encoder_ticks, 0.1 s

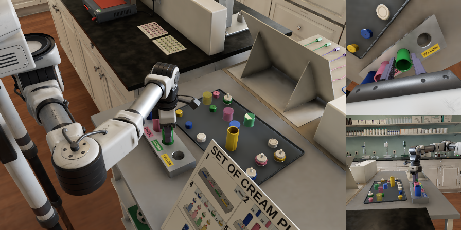R joints 95 93 -92 135 -89 87 -114, 540 -152 931, -1 0 -100, -42 -91 0, 42. Torso joints 677. Base. Camera 227 -791 1654, 34 66 -67, 87 -49 -3
3124,3110,1002,3589,1040,3033,748,42,677,0,0,2048

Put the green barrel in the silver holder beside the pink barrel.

3124,3109,1001,3589,1039,3032,748,49,677,0,0,2048
